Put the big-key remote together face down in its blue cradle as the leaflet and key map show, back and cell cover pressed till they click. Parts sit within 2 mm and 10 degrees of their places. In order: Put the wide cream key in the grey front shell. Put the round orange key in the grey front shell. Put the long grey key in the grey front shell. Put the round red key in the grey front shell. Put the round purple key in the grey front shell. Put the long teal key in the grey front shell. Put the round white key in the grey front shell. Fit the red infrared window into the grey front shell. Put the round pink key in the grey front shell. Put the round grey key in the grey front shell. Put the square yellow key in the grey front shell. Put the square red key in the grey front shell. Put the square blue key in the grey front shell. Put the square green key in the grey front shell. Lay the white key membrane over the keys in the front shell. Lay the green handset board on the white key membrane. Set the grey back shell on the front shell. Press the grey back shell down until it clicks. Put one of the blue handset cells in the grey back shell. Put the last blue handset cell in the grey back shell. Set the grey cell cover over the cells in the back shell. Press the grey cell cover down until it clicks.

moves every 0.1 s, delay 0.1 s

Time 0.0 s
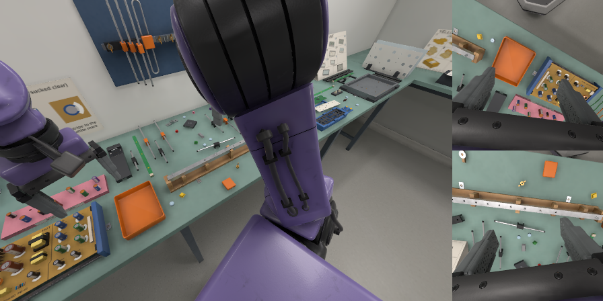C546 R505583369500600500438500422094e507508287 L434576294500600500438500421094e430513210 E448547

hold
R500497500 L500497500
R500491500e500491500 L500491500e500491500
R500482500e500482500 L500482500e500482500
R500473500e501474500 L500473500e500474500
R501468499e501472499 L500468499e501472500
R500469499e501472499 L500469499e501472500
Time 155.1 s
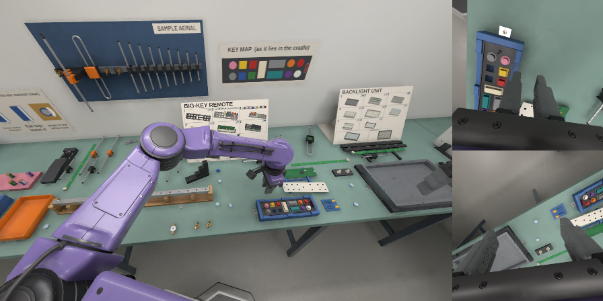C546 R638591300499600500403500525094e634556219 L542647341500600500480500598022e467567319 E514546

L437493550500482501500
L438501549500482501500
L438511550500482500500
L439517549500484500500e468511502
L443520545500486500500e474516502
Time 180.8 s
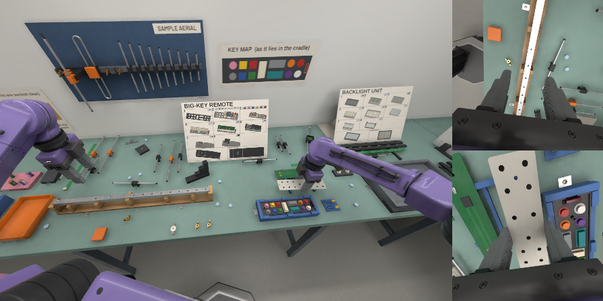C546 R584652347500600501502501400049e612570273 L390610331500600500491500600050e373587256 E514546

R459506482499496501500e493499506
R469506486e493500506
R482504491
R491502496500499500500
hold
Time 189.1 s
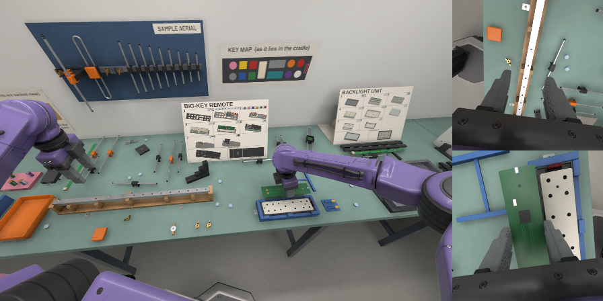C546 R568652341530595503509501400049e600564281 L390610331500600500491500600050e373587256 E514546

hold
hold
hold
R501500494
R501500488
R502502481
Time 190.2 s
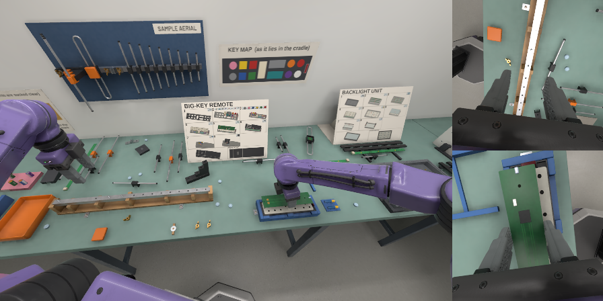C546 R567653331529596503509500400049e605562278 L390610331500600500491500600050e373587256 E514546

R500505492
R500506496
R500505499
R501505500
R501504500
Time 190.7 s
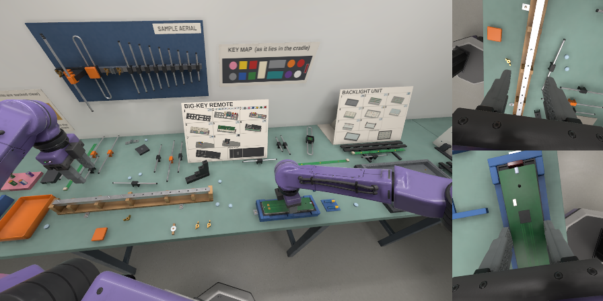C546 R567656327529596502509499400049e606563277 L390610331500600500491500600050e373587256 E514546

R500504500
R500503500
hold
hold
R500501500500501500510
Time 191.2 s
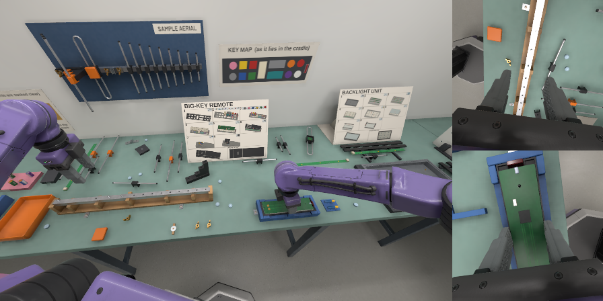C546 R567657327529596502509500400049e606563277 L390610331500600500491500600050e373587256 E514546

R500501500500501500508
hold
hold
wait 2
R500494500
R500487500
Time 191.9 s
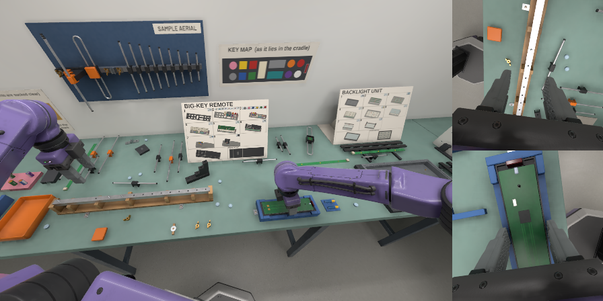C546 R567658327529596502508500400057e606563277 L390610331500600500491500600050e373587256 E514546

R500478500e504490495
R503473500
R516474503499499502500
R533476509499499505513
R551477514499499509500e535501468
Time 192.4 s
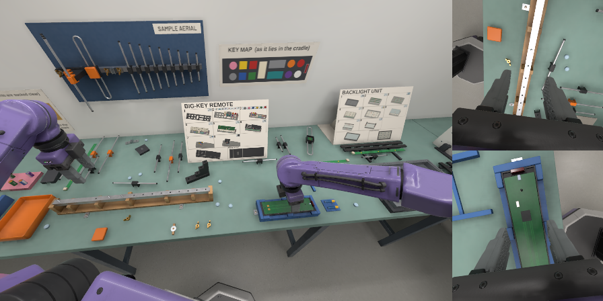C546 R568649327529596502509500400057e608559275 L390610331500600500491500600050e373587256 E514546

R562475517499499512500e538505463
R568473518499499514500e536509462
R569472518498498515500
R564474517498498514500
R558477515499499512500
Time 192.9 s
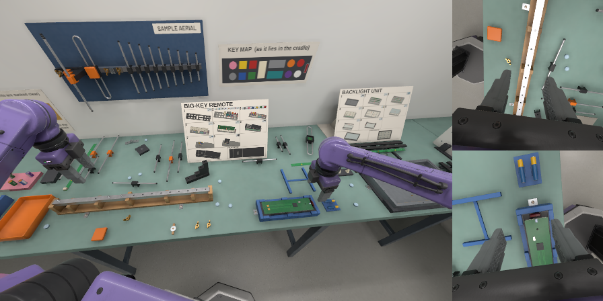C546 R592639334513599501511500401070e621561261 L390609331500600500491500600050e373587256 E514546

R546481512499499508500
R535486509500500505500
R521491505
R510496503500500501500
hold
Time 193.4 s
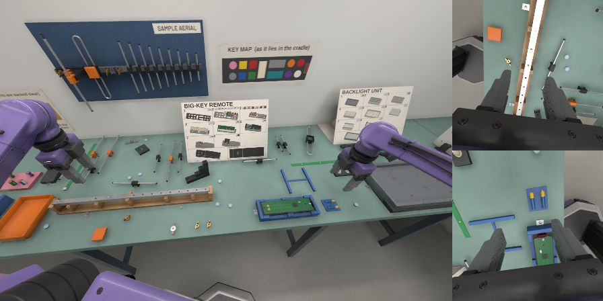C546 R611631338500600500512500401070e624562257 L390610331500600500491500600050e373587256 E514546

hold
hold
hold
B500500502
B500500507
B500500515
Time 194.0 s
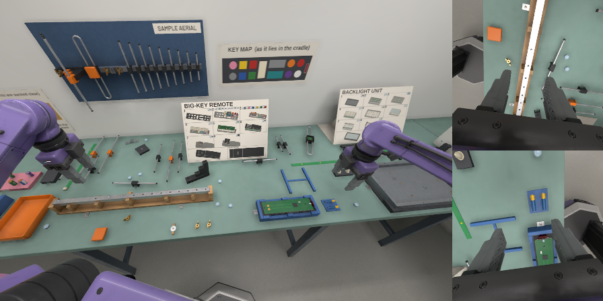C546 R612631338500600499512499401070e624562257 L390610331500600500491500600050e373587256 E514546

B500500525
B500500533
R498499500 L498500499500499500500 B500500541
B500500548
B500500555
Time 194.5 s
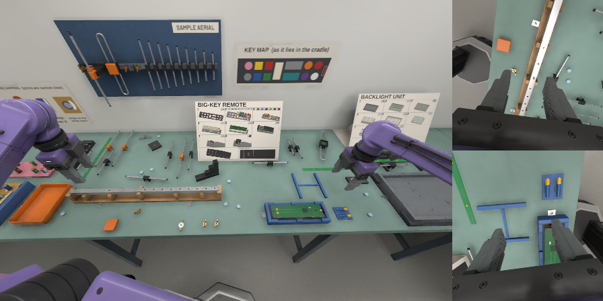C546 R612631338500600499512499401070e624562257 L390610331500600500491500600050e373587256 E514546

R499500501 B500500561
L499500499 B500500567
B500500573
B500500578
B500500581
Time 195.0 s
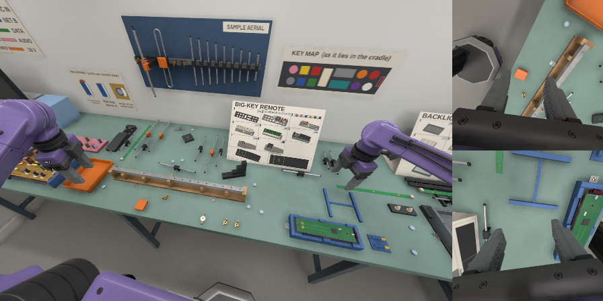C546 R612631339500600499512499401070e624562257 L389609331500600500491500600050e373587255 E514546

B500500584
B500500587
B500500589
R499500500 B500500590
B500500589
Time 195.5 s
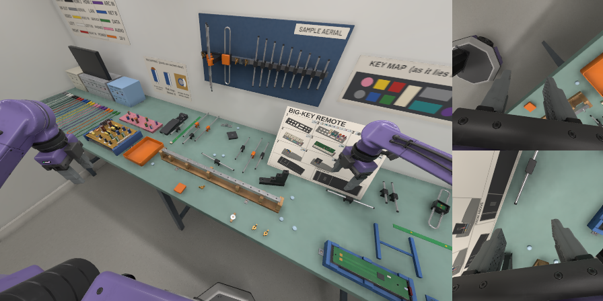C546 R612631339500600499512499401070e624562257 L389610331500600500491500600050e373587255 E514546

B500500589
L500500499 B500500587
B500500584
B500500581
B500500577
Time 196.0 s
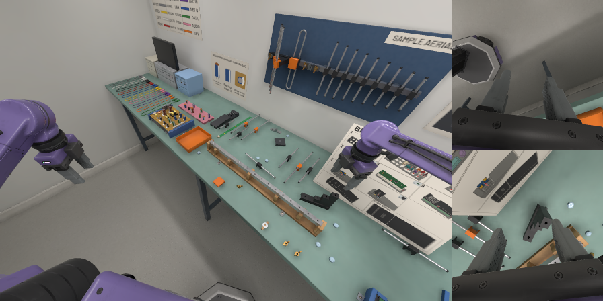C546 R612631339500600499512499401070e624562257 L389610331500600500491500600050e373587255 E514546

B500500572
R501499499 B500500566
B500500560
L501499500 B500500554
L501499501 B500500547
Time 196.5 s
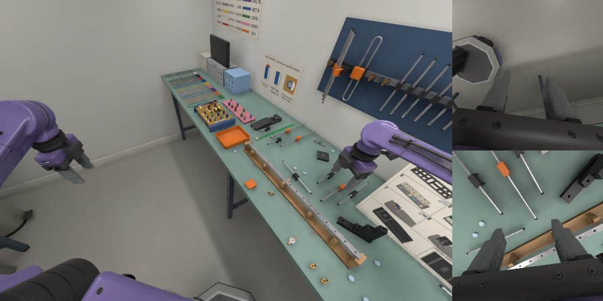C546 R612631339500600499512499401070e623562260 L389610331500600500491500600050e373587252 E514546

B500500539
R501500500 L501500501 B500500531
B500500523
R502500499 B500500515
R502500498 L502500500
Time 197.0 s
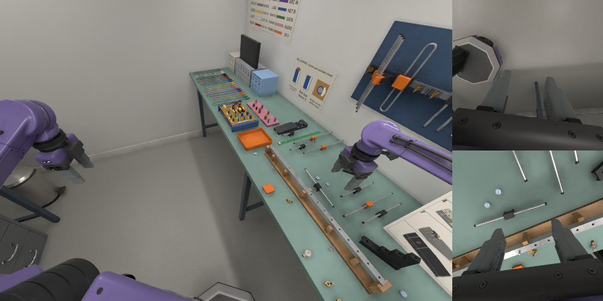C546 R612631339500600499512499401070e624562258 L390610331500600500491500600050e373587255 E514546

B505500503
B515500505
L501500502 B527500510
B537500514
B547501518
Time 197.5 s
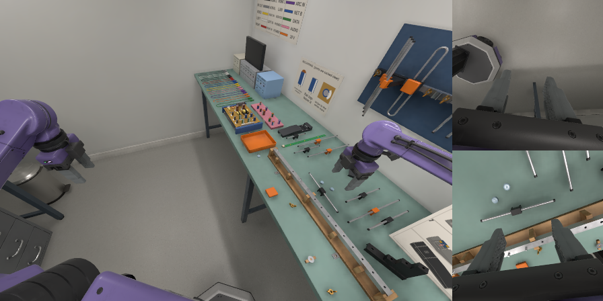C545 R612630339500600500512500401070e625562261 L390609332500600501491499600050e374587259 E514546

R500502503 B555501522
L499500500 B562501525
B567502525
B571502528
R499501502 B572502528
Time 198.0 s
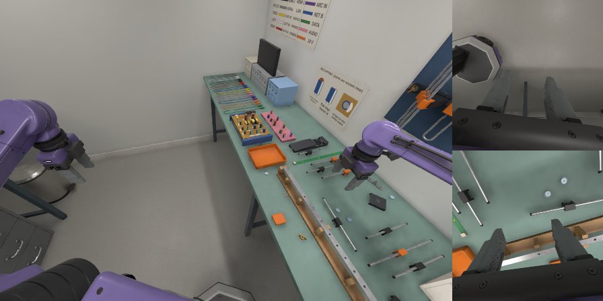C545 R612631339500600500512500401070e624562257 L390609331500600500491500600050e373587256 E514546

B571502526
B569502527
B566502525
B560501522
R500499499 B552501519
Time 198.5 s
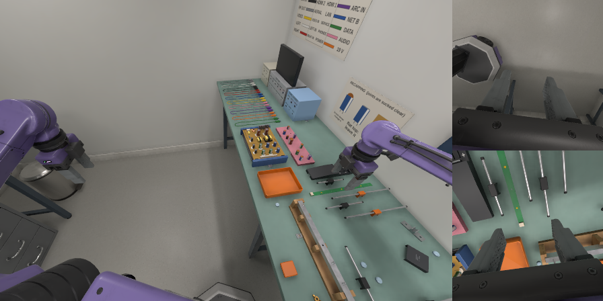C546 R612631338500600499512499401070e624562261 L390610331500600500491500600050e373587257 E514546

B543501516
R501498497 L500499498 B534501514
B523500508
R500498497 B511500504
hold
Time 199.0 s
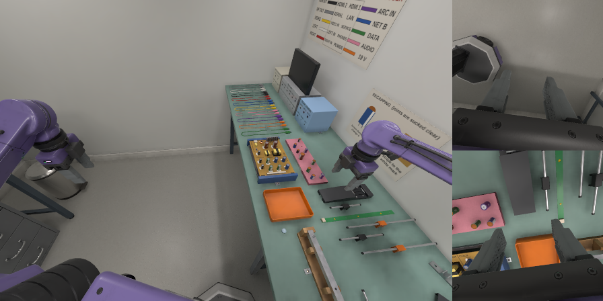C546 R612631338500600499512499401070e624562257 L390610331500600500491500600050e373587256 E514546

hold
hold
hold
hold
hold
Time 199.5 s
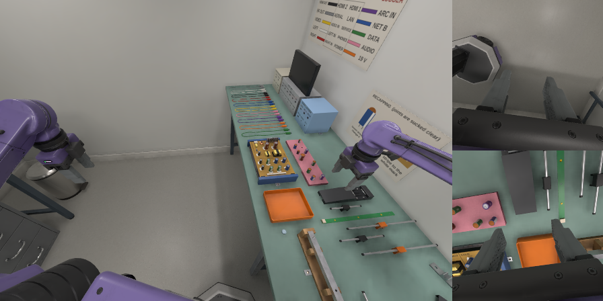C546 R612630339500600500512500401070e624562257 L390609331500600500491500600050e373587256 E514546

hold
hold
R508508500
R517517501
R531531501
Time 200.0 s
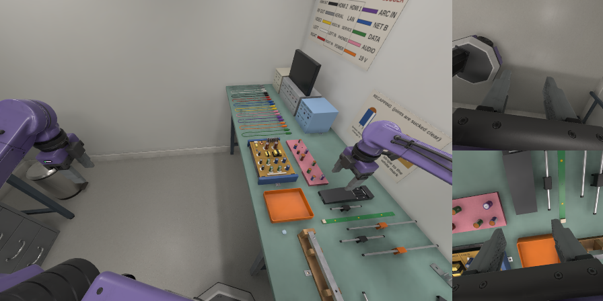C546 R612631339500600500512500401070e624562257 L390610331500600500491500600050e373587256 E514546

R541540502
R545547501501500500500
R543547501
R533542501
R523534501
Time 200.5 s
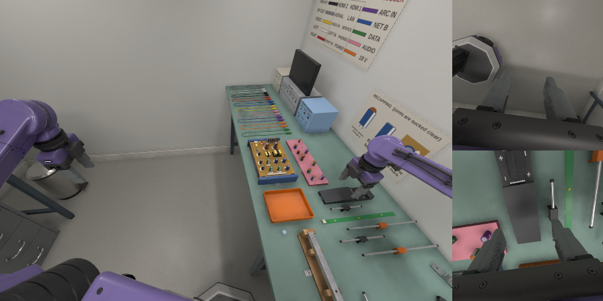C546 R626645339499600499512499401070e624569258 L390610331500600500491500600050e373587256 E514546

R512521501
hold
hold
hold
R501506503500501500500e498506503
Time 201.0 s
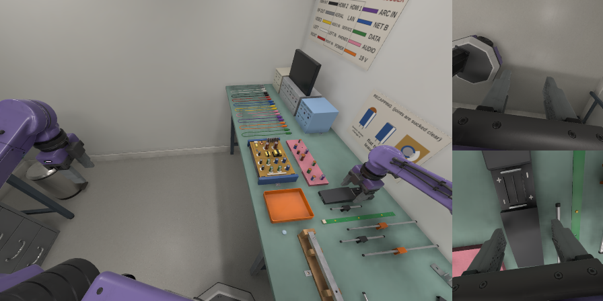C546 R634656339500600500512500401070e623574260 L390610331500600500491500600050e373587256 E514546

R502513506e494512507
R503520507500502500500
R503521506
R502517503
R501512501
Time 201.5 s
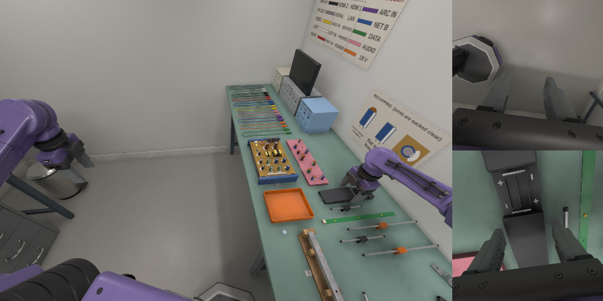C546 R635661341500600500510500401070e621578263 L390609331500600500491500600050e373587256 E514546

R500506500
R500503500
hold
hold
hold
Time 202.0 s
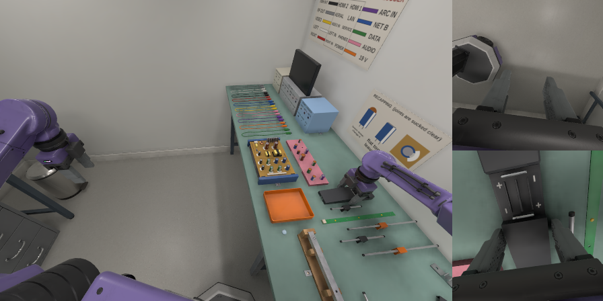C546 R635664341500600500510500401070e620579264 L390609331500600500491500600050e373587256 E514546

R500500500500500500483
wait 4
R500500500500500500494
hold
hold
R500491498
R500481496
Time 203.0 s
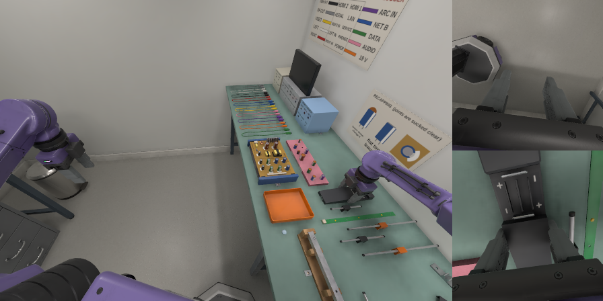C546 R635664342500600500510500401057e620579264 L390609331500600500491500600050e373587256 E514546

R502468487
R502461479500502500500
R500462473500512500500
R496467472500525500500e518480469
R493473473499538500500e515485469
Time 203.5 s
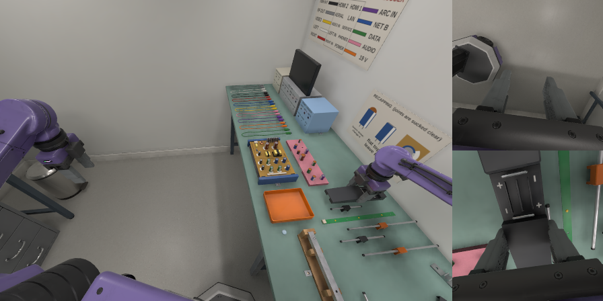C546 R635651335500600501504501400057e626572256 L390609331500600500491500600050e373587256 E514546

R492477473499547501500e513487471
R492481475499552501500
R493485476500554501500
R493488477500554500500
R493489478500554500500
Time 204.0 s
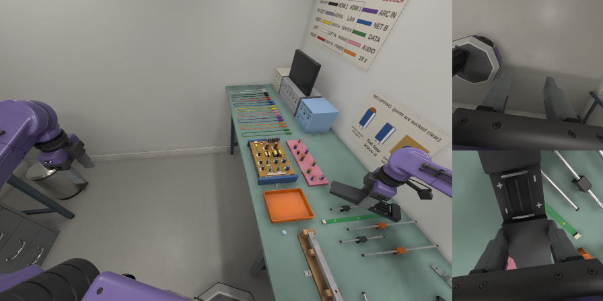C546 R632643324500600501440501420057e631566244 L390610331500600500491500600050e373587256 E514546

R493490479499553500500
R494491480499553501500e504494481
R495492481499553501500e504497482
R495492481500554500500e504499481
R495492481500554500500
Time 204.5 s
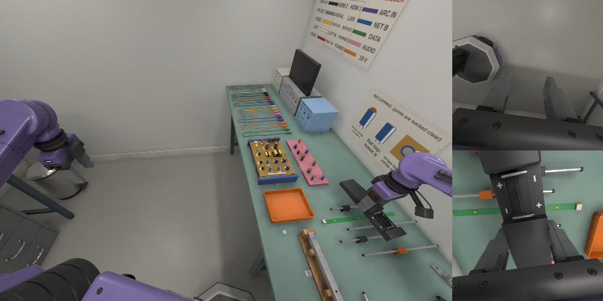C546 R629639316500600500401500485057e633562235 L390610331500600500491500600050e373587256 E514546

R494492481500554500500
R494492481500553501500
R494492481500553500500
R494492481499553500500e503503481
R494492480499554500500
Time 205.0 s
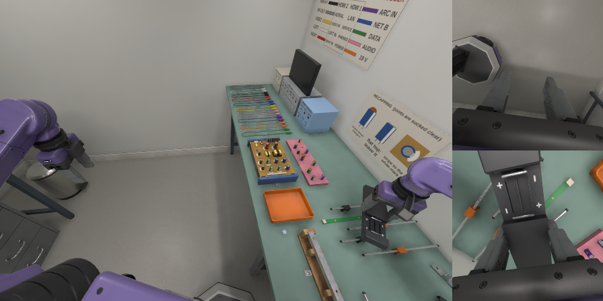C546 R627635308501600500419500558057e635561227 L390609331500600500491500600050e373587256 E514546

R494492480500554501500
R494491479500554500500
R493490478500553500500
R493490476499553500500
R493490476500549500500
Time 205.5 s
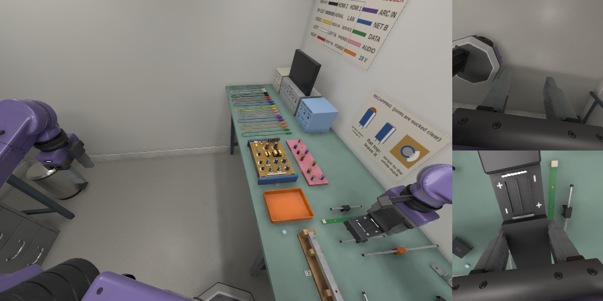C546 R624632300500600500476500597057e636564218 L390610331500600500491500600050e373587256 E514546

R493490477500544500500
R494491480500536500500
R495493483499527500500
R497496489499517500500
hold
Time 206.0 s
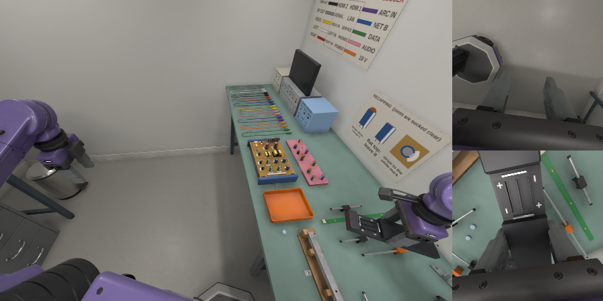C546 R622628291500600500538500593057e636574208 L390610331500600500491500600050e373587256 E514546

hold
hold
hold
B499500498
B495500491
B489500481
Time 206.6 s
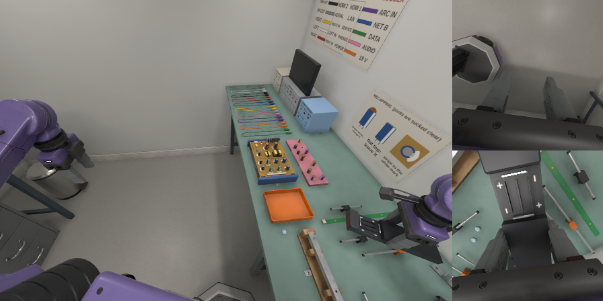C546 R621628290500600500542500591057e636575207 L390610331500600500491500600050e373587256 E514546

B483500470
R500499497 L501499498 B477501461
R500499497 B472501452
B467502443
R500499498 L500499500 B463502437
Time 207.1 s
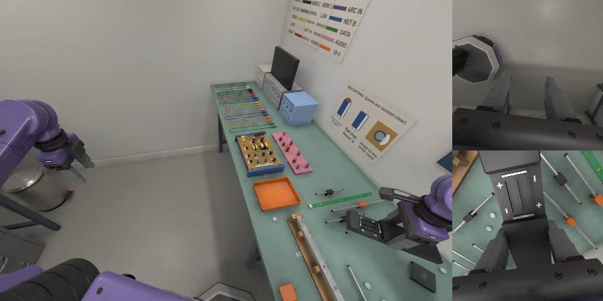C546 R621628290500600499542500591057e635575207 L390610331500600500491500600050e373587256 E514546

B459503429
L500499499 B456503425
R500499498 B453504420
L500500499 B451504418
B450504415
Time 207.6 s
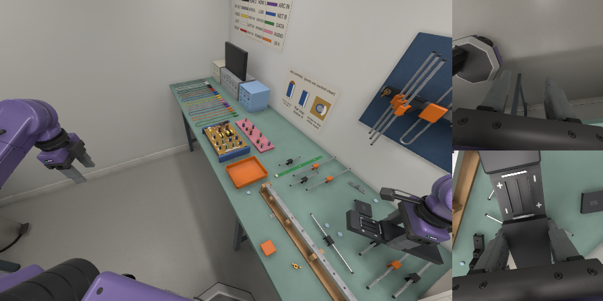C546 R621628289500600500542500591057e635576207 L390609332500600500491500600050e373587256 E514546

B450504414
B450504414
B450504415
B451504419
B454504422
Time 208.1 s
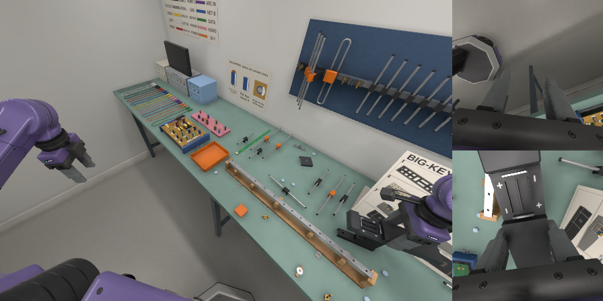C546 R621628289500600500542500591057e635576207 L390610332500600500491500600050e373587256 E514546

B457503428
B461503434
R499500502500500500500 B465503442
B470502448
B475502459
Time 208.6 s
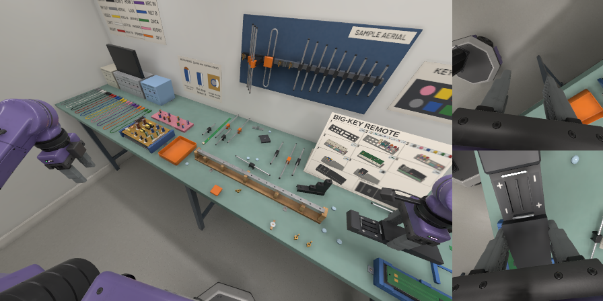C546 R621628289500600500542500591057e635576203 L390609332500600500491500600050e373587258 E514546

L499501500 B480501468
R499500502 B486501476
B492501486
R499500503 L498500501
L499500501
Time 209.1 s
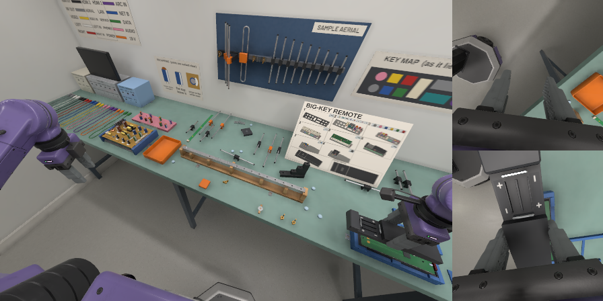C545 R621628290500600500542500591057e635576207 L390610332500600500491500600050e373587257 E514546

hold
R500500500
hold
hold
hold
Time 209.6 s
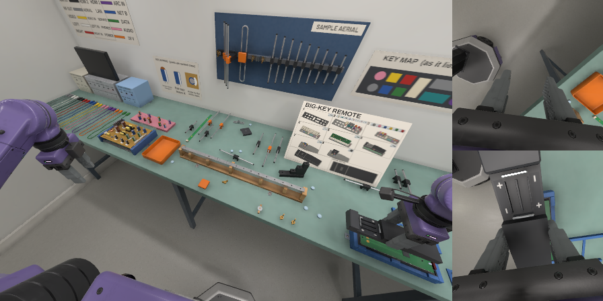C546 R621628290500600500542500591057e636575207 L390610331500600500491500600050e373587256 E514546

hold
hold
hold
R507505502 B500500500
R515511504
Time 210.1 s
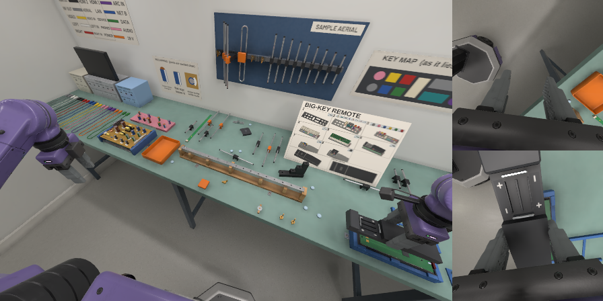C546 R621628290500600500542500591057e636575207 L390610331500600500491500600050e373587256 E514546

R527520508
R536526511
R544532514
R548535515
R547535515
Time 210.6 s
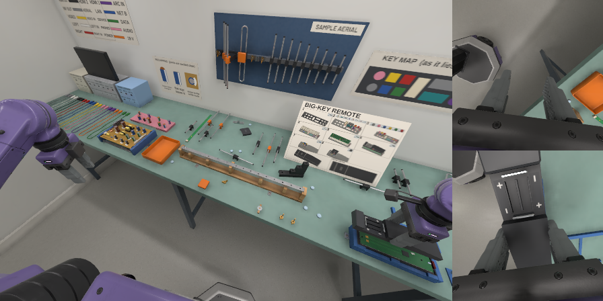C546 R632636293500600499542501591057e636572210 L390610331500600500491500600050e373587256 E514546

R543531514
R534525511
R526519508
R515511505
hold
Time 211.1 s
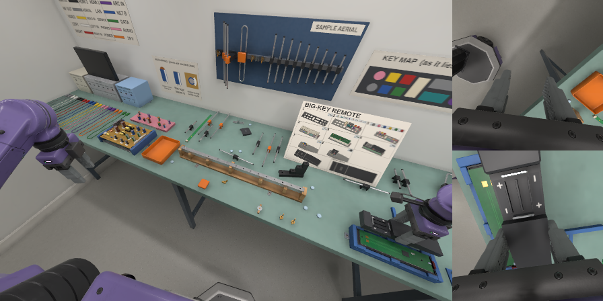C546 R648648298500600499542501591057e636565220 L390610331500600500491500600050e373587256 E514546

R502501501
hold
R500500500500501500500
hold
hold
hold
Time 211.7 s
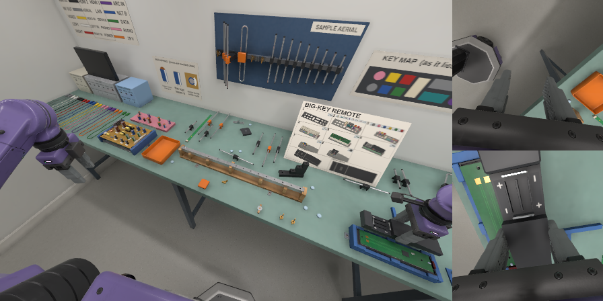C546 R650650299500600500542500591057e636565222 L390610331500600500491500600050e373587256 E514546

R498500494
R496501489
R493503482
R491504479
R490507477
